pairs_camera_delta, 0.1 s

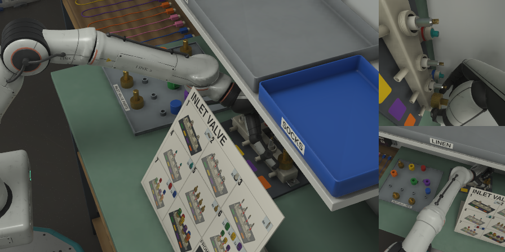R 236 77 1486, 36 93 -8, 90 -32 29, 23, tips 21 35 177, 21 98 178, 9 62 105, -14 57 94, -30 55 84. Base. Camera 1130, -3 -74 -68

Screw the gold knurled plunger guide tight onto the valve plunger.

position x=+0 y=+0 z=+0 grip=-9 thumb thumb_x=+0 thumb_y=+6 thumb_z=+0 index index_x=+0 index_y=-7 index_z=+0 middle middle_x=+0 middle_y=+0 middle_z=+0 ring ring_x=+0 ring_y=+0 ring_z=+0 little little_x=+0 little_y=+0 little_z=-1 | base forward=+0 left=+0 turn_left=+0.0
